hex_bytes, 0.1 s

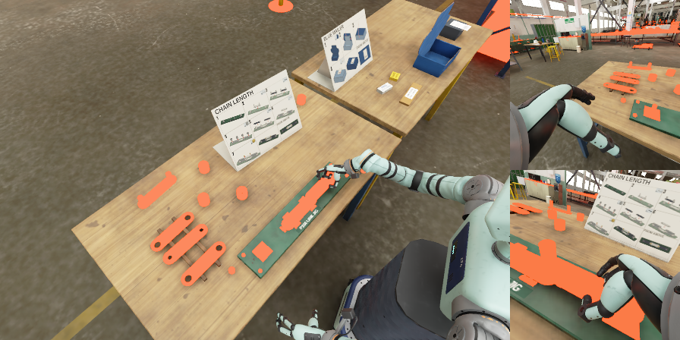R 294 1023 668, -35 85 -39, -75 0 67, 27, tips 14 14 92, 13 68 93, 5 38 52. L 116 866 142, -8 76 64, 99 0 13, 81, tips 13 10 103, 18 -89 104, 3 -89 105. Base. Camera 1916, 0 81 59, 100 0 0

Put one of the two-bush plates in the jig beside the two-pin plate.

7DE801834800800800D9D800800800800800800800800800800800800800800800000800800800800800800800800800800800800
